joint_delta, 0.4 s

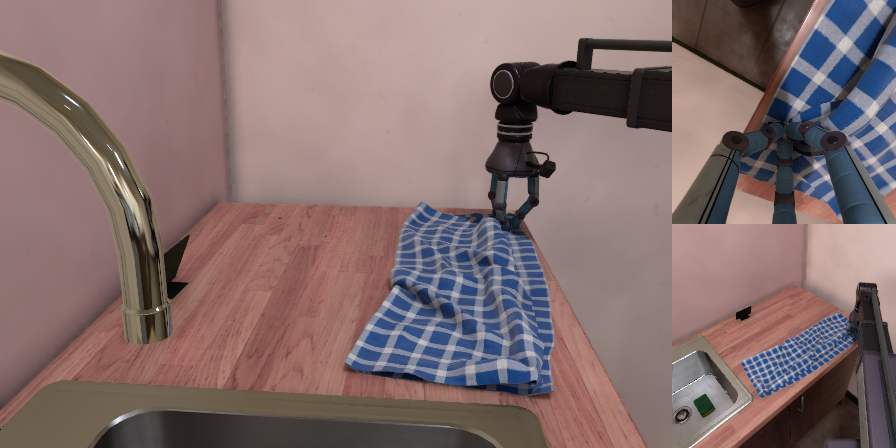R joints 101 121 121 0 -90 -53, -79 -670 18, 0 0 -100, 68 -74 0, 5, tips 0 -9 147, 9 6 147, -9 6 147. Torso joints 694. Camera 896 -37 369, -63 -71 -30, -75 66 -1

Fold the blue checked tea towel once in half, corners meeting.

R499500500500500500495t500510495i488492494m510493494 T508
